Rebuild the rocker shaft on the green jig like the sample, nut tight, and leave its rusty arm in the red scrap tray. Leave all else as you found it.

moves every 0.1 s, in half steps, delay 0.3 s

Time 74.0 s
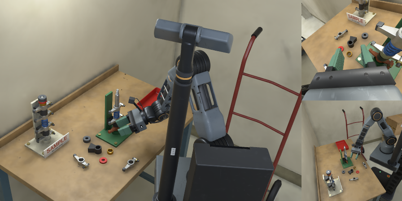C536 R489764573413542473470500595048e556670550

R503454574501468498500
R484474567498472499500
R462494552497476501500
R452512530500480500500
R448524497502488501500
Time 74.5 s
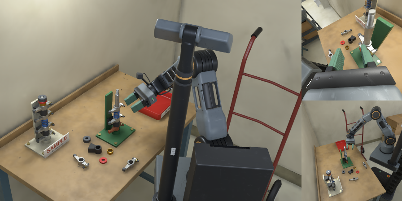C536 R495749591426543449443500582048e558675558

R448526474
R458522468
R472518477500500500500
R488510488
hold
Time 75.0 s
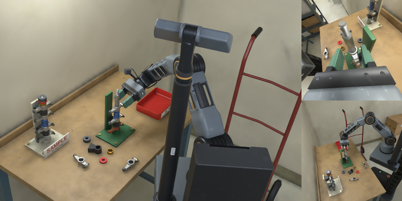C536 R482753593433542439433500574048e549682563

hold
R500498500500500500460
R500500500500500500460
R500500500500500500460
R500500500
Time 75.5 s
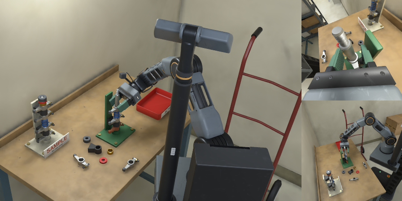C536 R480755591433542439433500574048e548683563

R500500500500500500460
hold
hold
hold
hold
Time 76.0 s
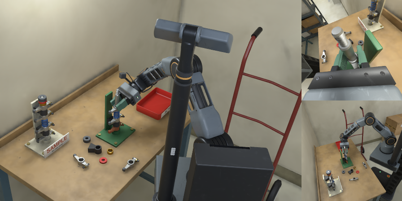C536 R480755591433542439433500574029e548683563

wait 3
R500476500
R500450500
R500420500
R500402500
R502394501
R501400498
R504422493
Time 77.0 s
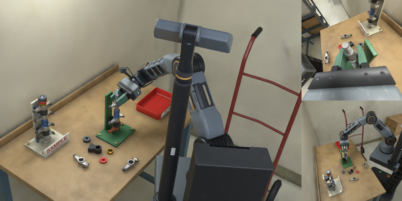C536 R480743591433542439433500574029e551677557

R507448483
R517488468
R525522454
R526558448
R525582450
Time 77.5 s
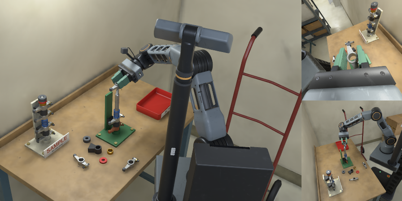C536 R481722588433542439433500574029e556670550

R523596453
R523600458
R521602461
R519600465
R519602465
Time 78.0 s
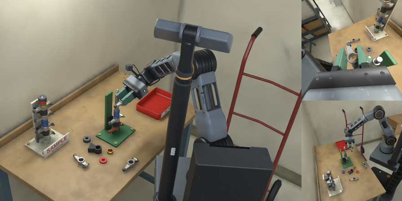C536 R488742575433542439433500574029e556669549

R519602465
R517602468
R514600471
R513592478
R507576488
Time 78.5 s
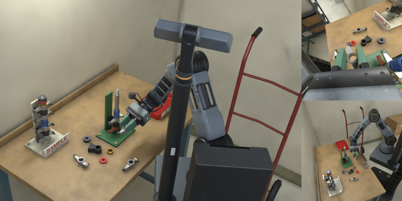C536 R493769565433542439433500574029e549678558

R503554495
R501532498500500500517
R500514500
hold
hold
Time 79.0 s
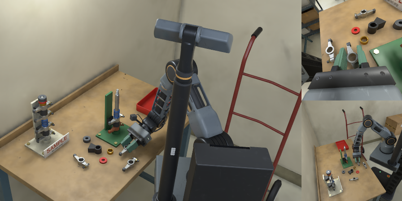C536 R495791561433542439433500574029e544690567

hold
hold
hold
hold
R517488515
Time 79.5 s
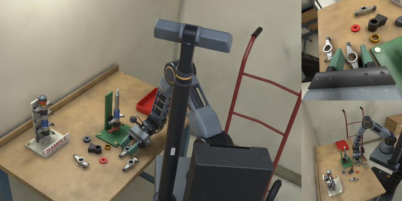C536 R495791561433542439433500574046e544690567

R534474534
R533458554
R522448566
R510440573
R503434578
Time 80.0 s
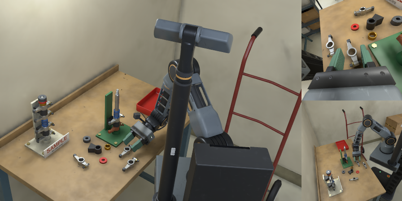C536 R500786568433542439433500574046e549687568

R493432579
R482434578
R465438572
R453444560
R448464537
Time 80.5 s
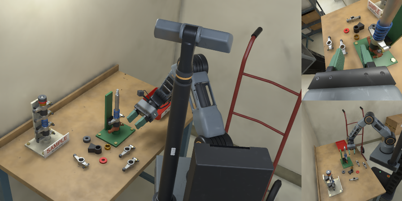C536 R499769588433542439433500574046e555684567

R448482514
R450506487
R451520469
R461522468
R473516475
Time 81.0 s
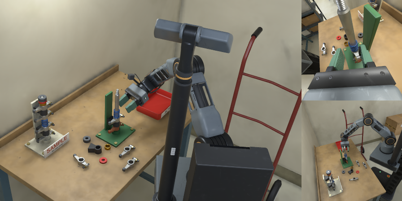C536 R486761596433542439433500574046e550687567

R487508487
hold
hold
R502500501500500500460
R502500501500500500460
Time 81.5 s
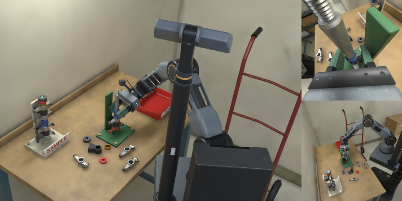C536 R480764591433542439433500574046e546687566

R500500500500500500460
hold
R500500500500500500460
hold
hold
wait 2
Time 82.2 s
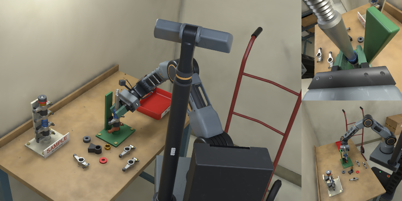C536 R480764591433542439433500574027e546687566

hold
R500478500
R500452500
R501424498
R501406498
R500394500500500500500
R500392500
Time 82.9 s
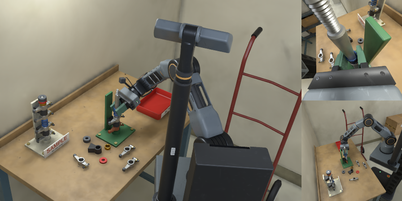C536 R480758591433542439433500574027e548683563

R500398500
R500404500
R508426498
R518452492500502500500
R534488485500506500500
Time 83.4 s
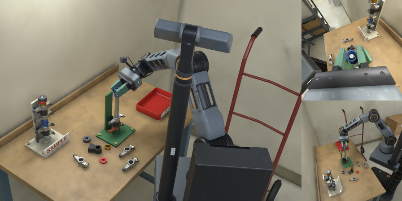C536 R480730591433542439433500574027e553673554

R545524478500508500500
R550560478500508500500
R547584479500510500500
R541594482500512500500
R536600482500512500500
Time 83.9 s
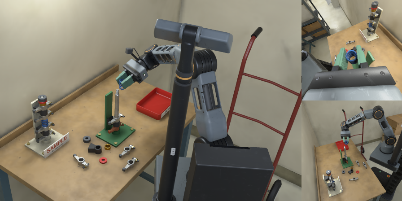C536 R488726587430542443437500577027e559668548

R530602485501510498500
R527604486501510498500
R524604486500512500500
R521604487500512500500
R519606488501512498500
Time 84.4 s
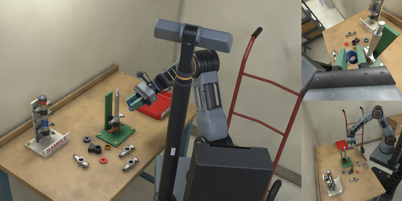C536 R498752582424542450445500583027e560671554

R517602491501510498500
R514592492498508499500
R506576497
R501552498
R501530498503500499517
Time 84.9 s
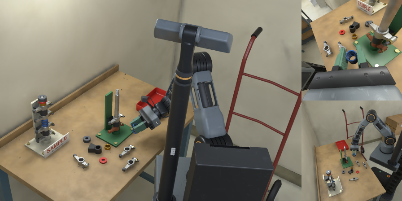C536 R503780579420542458454500589027e556684568

R500512500
hold
R500500500
hold
hold
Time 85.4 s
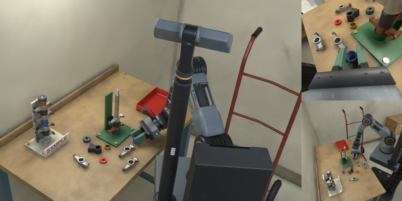C536 R503790579419542459455500589027e555689572

hold
hold
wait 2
R521488512
R540476523500500500503
R535462535500496500500
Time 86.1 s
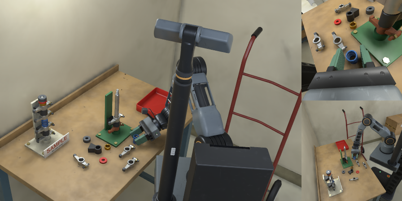C536 R504790579419543459454500589044e555689572

R515452541500490500500
R486440552500484500500
R462434557498480499500
R441436553498478499500
R430442545500480500500
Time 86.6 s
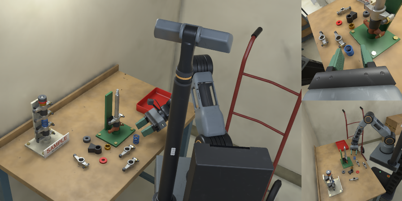C536 R508779589422542454449500586047e560685570

R426458526499482502500
R426476508499486502500
R430502482499492502500
R440520465502496501500
R458524466
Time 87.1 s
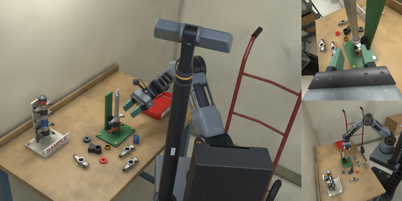C536 R490766598432542440434501575047e551689570

R473516475
R487508487
R496502495
hold
R502500501500502500460
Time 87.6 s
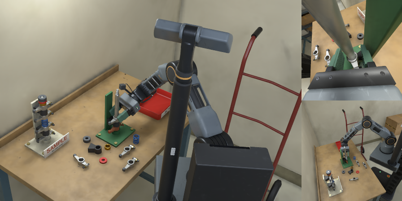C536 R480770591433543439433500574047e545691568

R500500500500500500460
R500500500500500500460
hold
R500500500500500500460
R500500500500500500467
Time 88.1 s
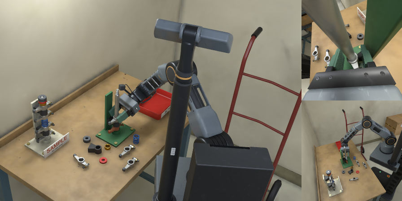C536 R480771591433543440433500574038e545691568

hold
hold
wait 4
R500478500
R500452500
R500422500
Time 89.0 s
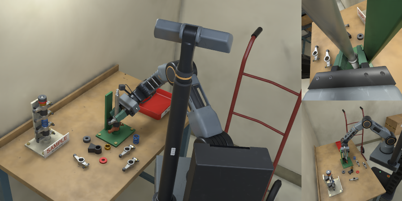C536 R480770591433543440433500575029e545691568

R500404500
R500394500
R500392500
R500392500
R500394500
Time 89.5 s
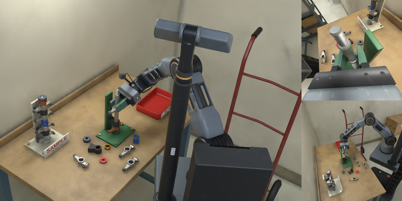C536 R480750591433543440433500575029e549680561

R503408499
R505424499
R521456496
R538486490
R557524485
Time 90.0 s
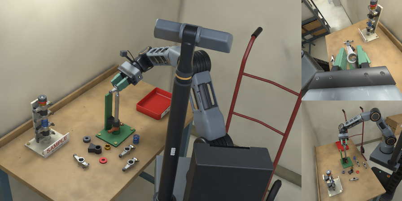C536 R480724590433543440433500575029e554672552

R566554483
R565574485
R560586484
R556592484
R552594486
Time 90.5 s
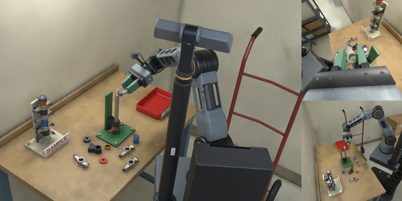C536 R496734587432542440434500575029e560669550

R548594489500498500500
R547596488
R547594488
R545596487
R544596489
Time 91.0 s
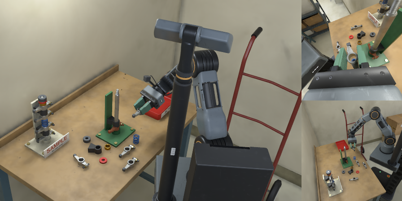C536 R508758584433542439433500574029e561674559

R538596490
R527586493
R516574496
R505550499
R503530499500500500517
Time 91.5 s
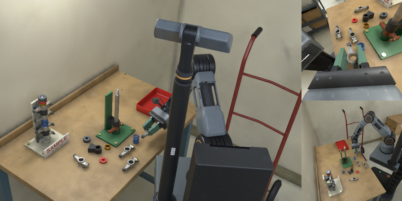C536 R519785581433542439433500574029e563687572

R500512500
hold
hold
hold
hold
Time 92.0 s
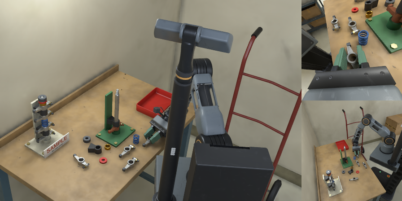C536 R520791580433542439433500574031e562693576

hold
hold
R517490515
R531478530500502500500
R524470535500512500503
R503466527500522500500
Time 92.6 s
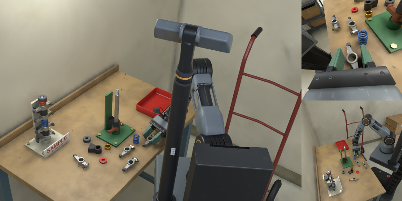C536 R521790582433542439433500574046e563692576

R478462517500536500500
R460460513500546500500
R448464506500550500500
R439466501500552500500
R437470500500554500500
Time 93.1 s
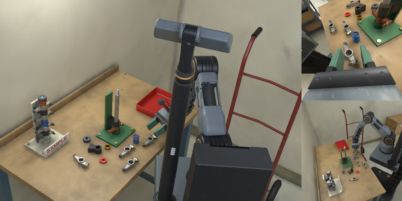C536 R520781588420542458453500589049e567684571

R436474502500556500500
R436480502500556500500
R437484505500554500500
R436488506501552498500
R432496509501550498500
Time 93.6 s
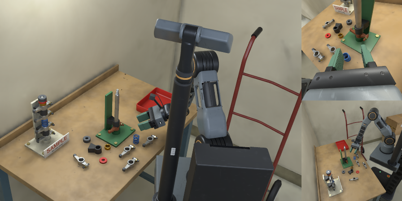C536 R504773589409542497497500600049e560674558

R431512515500534500500
R431524522500518500500
R444524520
R461518514502502501460
R482508508502500501460
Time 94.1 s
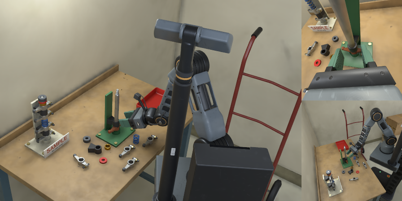C536 R486773592415542532536501593049e547674551

R494502503500500500460
R498500499500500500460
R501500498500500500462
hold
hold
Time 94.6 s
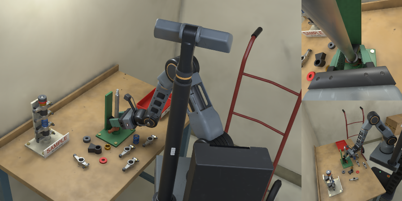C536 R479776594416542534538500593034e543677552

hold
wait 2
R500478500
R500450500
R500420500
R499402502
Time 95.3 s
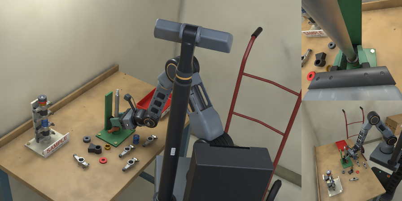C536 R479773594416542534538501593031e544676551

R500390500
R500388500
R499386502
R499390502
R499392502
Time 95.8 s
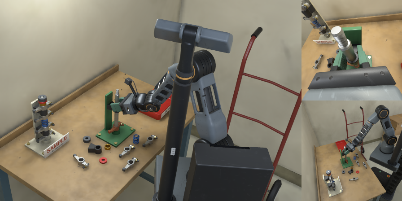C536 R479746594416542534538500593031e557663536

R500404500
R510428503500498500500
R524458510500496500500
R543498518500492500500
R560532521500490500500
